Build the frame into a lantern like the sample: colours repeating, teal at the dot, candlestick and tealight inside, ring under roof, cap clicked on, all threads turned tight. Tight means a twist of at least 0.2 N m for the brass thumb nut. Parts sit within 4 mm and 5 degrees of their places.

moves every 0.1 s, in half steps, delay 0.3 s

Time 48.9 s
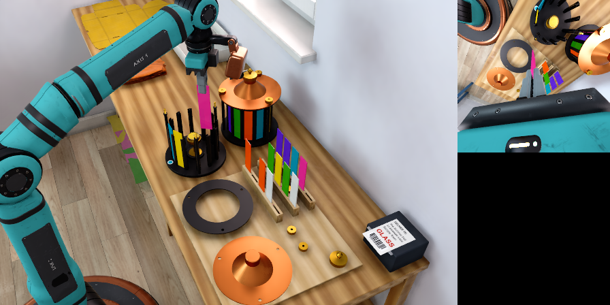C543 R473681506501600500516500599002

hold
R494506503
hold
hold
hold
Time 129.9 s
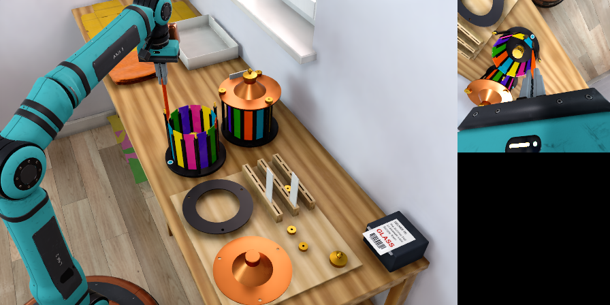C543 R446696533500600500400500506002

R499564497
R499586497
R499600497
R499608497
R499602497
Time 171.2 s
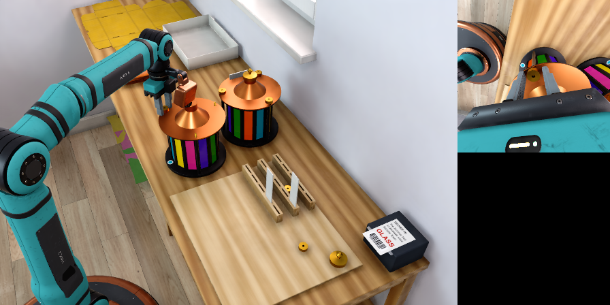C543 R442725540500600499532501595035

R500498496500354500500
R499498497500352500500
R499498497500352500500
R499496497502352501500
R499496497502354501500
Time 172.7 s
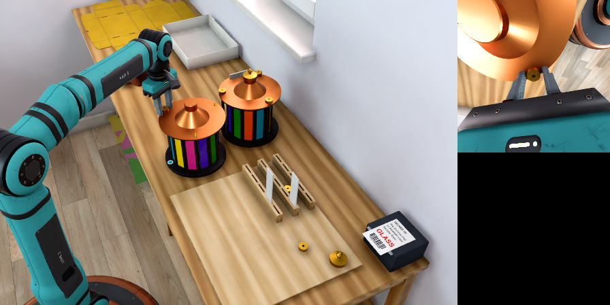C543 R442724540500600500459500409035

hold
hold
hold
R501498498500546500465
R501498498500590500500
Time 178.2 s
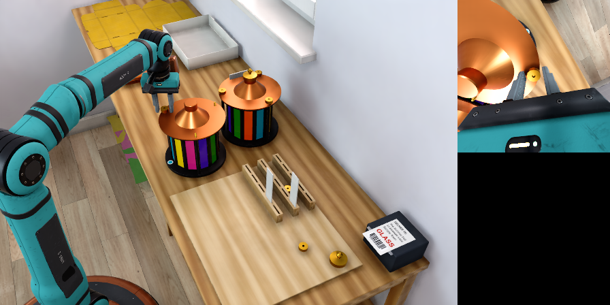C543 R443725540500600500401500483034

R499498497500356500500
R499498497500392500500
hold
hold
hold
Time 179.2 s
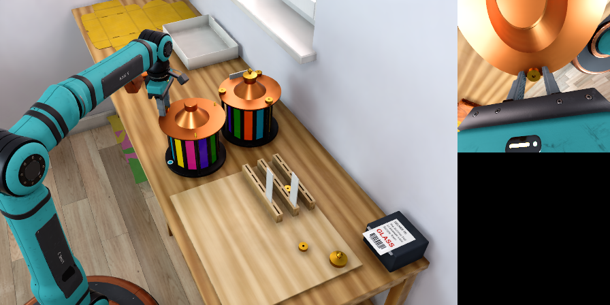C543 R442725540500600500479500402034

R499498497500642500500
R499498497500646500500
R499498497500648500500
R499498497500648500500
R499498497501648498500
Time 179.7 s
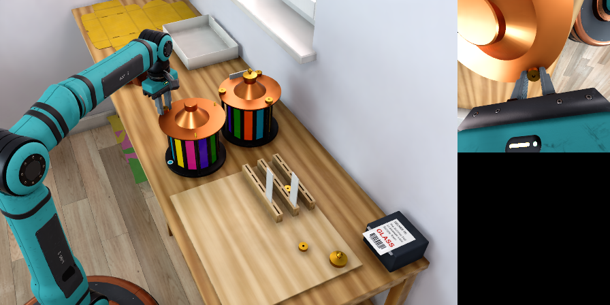C543 R442725540500600500423500436024

R499498497501648498500
R499498497501648498500
R499498497501648498500
R499498497501648498500
R499498497500648500500
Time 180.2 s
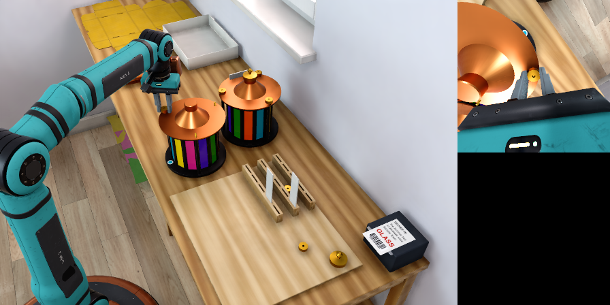C543 R442725540500600500405500532023

R499498497500648500500
R499498497500648500500
R499498497500648500500
R499498497500648500500
R499498497500648500500
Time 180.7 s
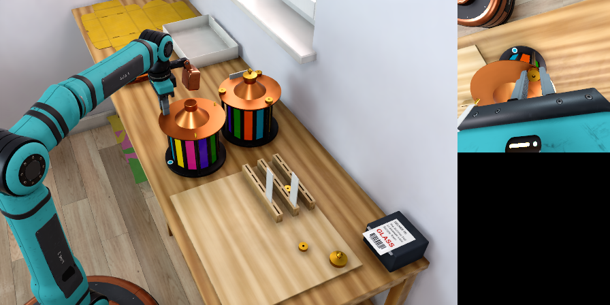C543 R442725540500600500477500597023

R499498497500648500500
R499498497500648500500
R499498497500648500500
R499498497500648500500
R499498497500644500500
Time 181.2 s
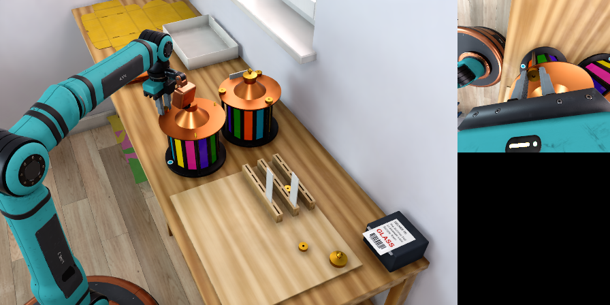C543 R442725540500600500571500570023

R499498497500608500500
hold
hold
hold
hold
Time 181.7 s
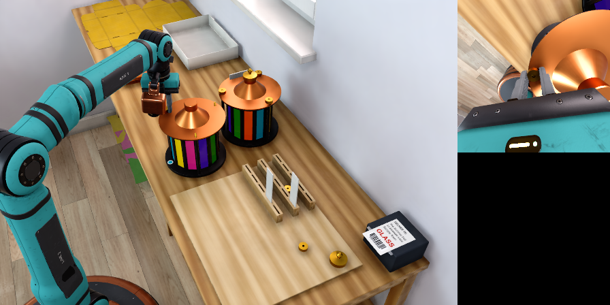C543 R442725540500600500599500486023

hold
R499498497500456500511
R499498497500410500500
R499498497500374500500
R499498497500360500500
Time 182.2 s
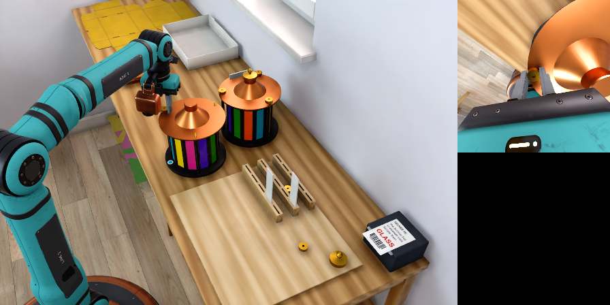C543 R442725540500600500598500481023

R499496497500354500500
R499496497500352500500
R499496497500352500500
R499498497500352500500
R499498497500352500500
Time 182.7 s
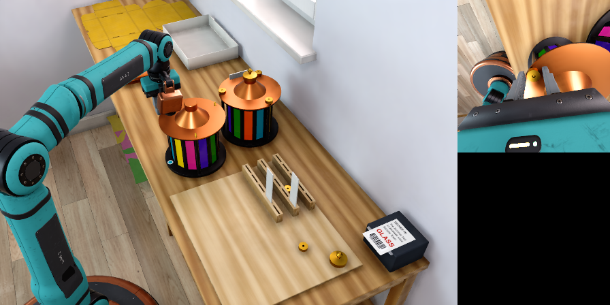C543 R442725540500600500579500562034

R499498497500352500500
R499498497503352499500
R499498497502352501500
R499496497502352501500
R499496497500352500500
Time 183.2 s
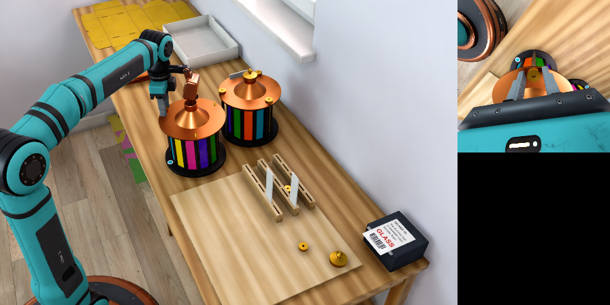C543 R442725540500600499489501599034

R499498497500352500500
R499498497502352501500
R501498498502352501500
R501496498502352501500
R499496497500352500500
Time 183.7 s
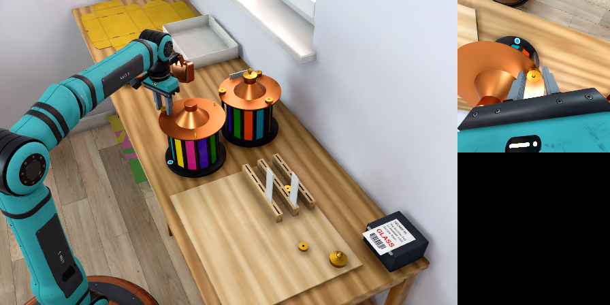C543 R442725540500600499409500542034

R499498497500352500500
R499498497500352500500
R499498497500352500500
R499498497500358500500
R499498497500392500500
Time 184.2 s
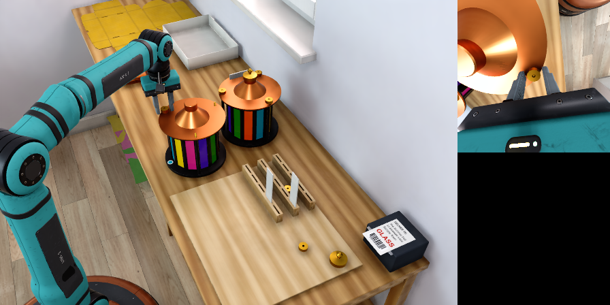C543 R442725540500600500417500445034

hold
hold
hold
hold
hold
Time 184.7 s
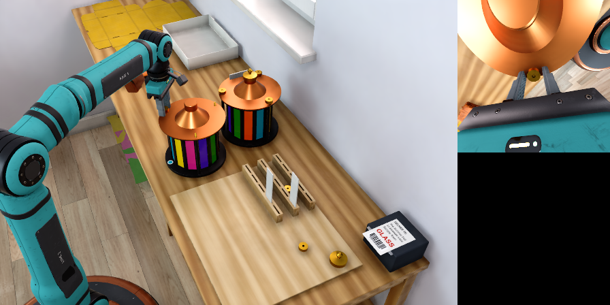C543 R442725540501600500478500402034

R499496497500544500466
R499496497500590500500
R499496497500626500500
R499498497502640501500
R499498497502646501500
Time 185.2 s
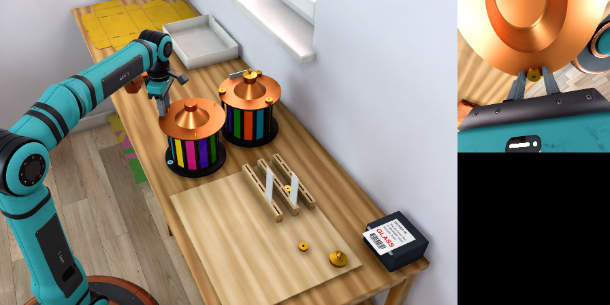C543 R442725540500600500469500405026

R499498497502648501500
R499498497500648500500
R499498497500648500500
R499498497500648500500
R499498497500648500500
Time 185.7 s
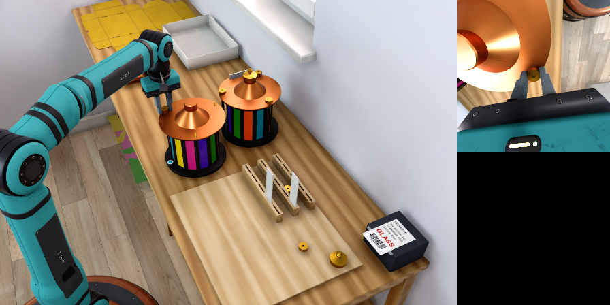C543 R442725540500600500404500471024

R499498497500646500500
R499498497500646500500
R499498497500648500500
R499498497500648500500
R499498497500648500500
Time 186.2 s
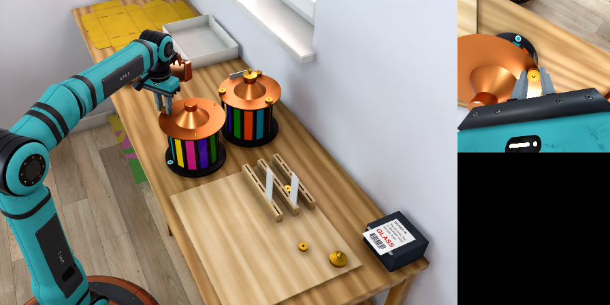C543 R442725540500600500425500566024

R499498497498648499500
R499498497500648500500
R499498497500648500500
R499498497500648500500
R499498497499634502500
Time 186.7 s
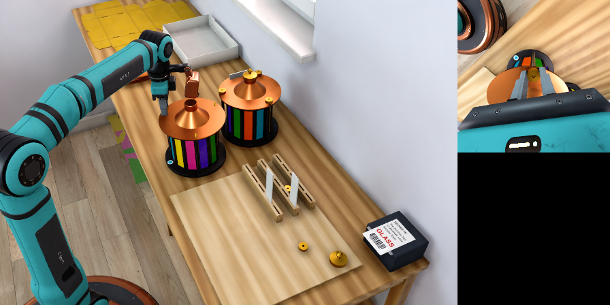C543 R442725540500600500517500599024

R499498497499594502500
hold
hold
R499498497500508500500
hold
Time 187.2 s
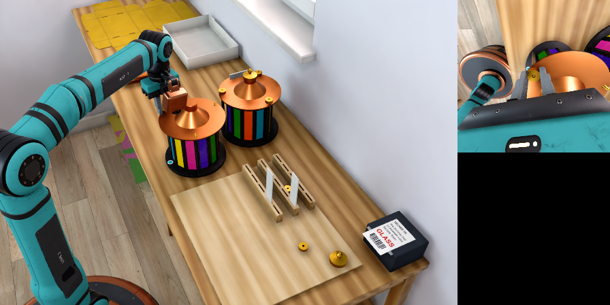C543 R442725540500600500586500551025

hold
hold
R499498497500546500500
R499498497500588500500
R499498497500590500500
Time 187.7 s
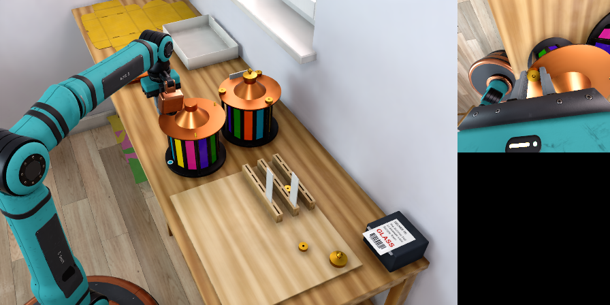C543 R442725540500600500588500547025

R499498497500560500500
hold
hold
hold
hold
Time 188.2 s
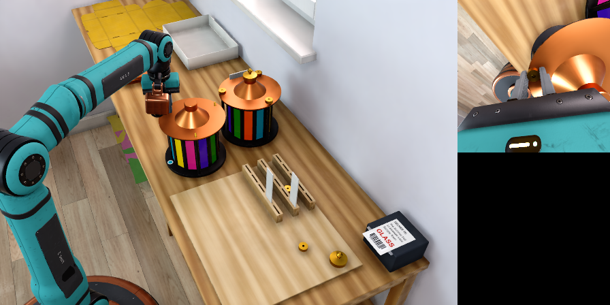C543 R442725540500600500600500505024

R499498497500458500511
R499498497500414500500
R499498497500378500500
R499496497500364500500
R499496497500360500500
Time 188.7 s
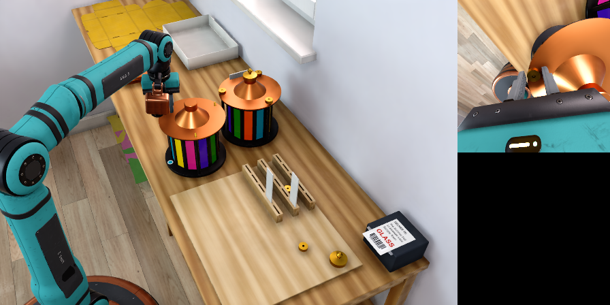C543 R442725540500600500598500522034

R499496497500358500500
R499498497502358501500
R499498497502364501500
R499498497503400499500
hold
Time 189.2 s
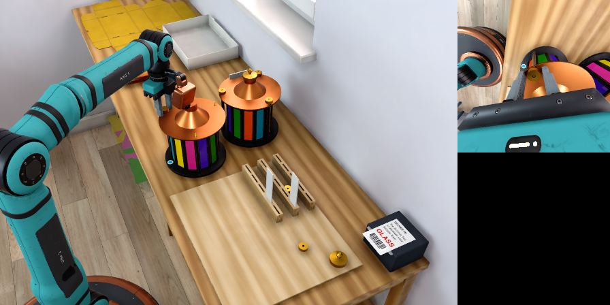C543 R442725540500600499539501592034

hold
hold
R501496498500498500500
hold
hold
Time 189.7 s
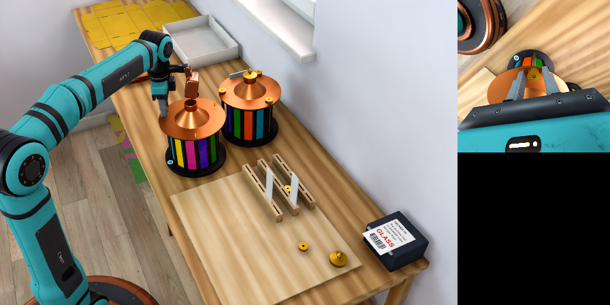C543 R442725540500600500496500600034

R499498497500500500466
hold
hold
hold
R499498497500508500500
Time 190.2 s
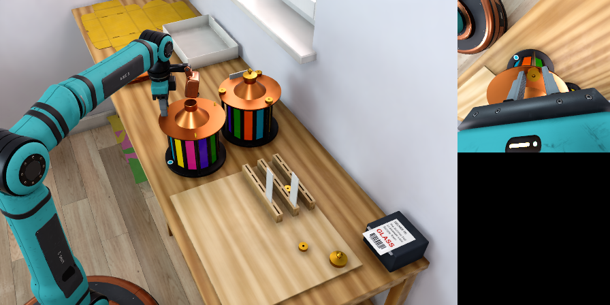C543 R443725540500600500496500600024

R499498497500546500500
R499498497500586500500
R499498497500588500500
R499498497500560500500
hold
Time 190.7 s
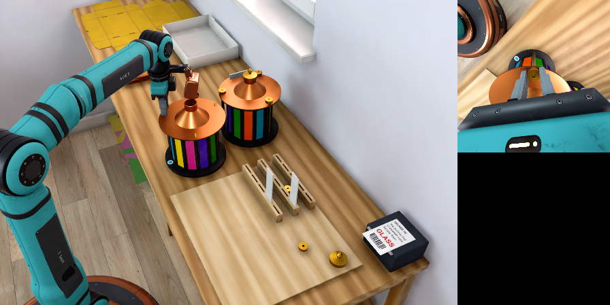C543 R443725540500600500514500599024

hold
hold
hold
R499498497500546500500
R499498497500588500500
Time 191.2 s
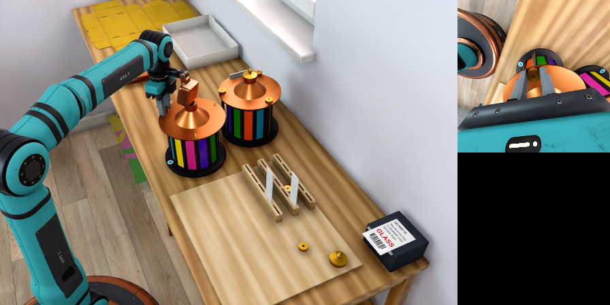C543 R443725540500600500539500592025

R499498497500592500500
hold
R499498497500528500500
hold
hold
